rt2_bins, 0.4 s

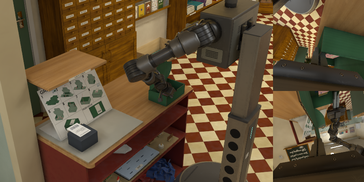R 488 -94 257, 1 97 -26, -100 2 4, 2. L 348 54 59, -1 -64 -76, 100 -2 0, 3. Base. Camera -655 1751 1213, 52 -69 -50, -80 -60 0

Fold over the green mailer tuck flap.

0 112 128 125 126 49 128 254 128 128 128 128 128 128 254 128 128 128
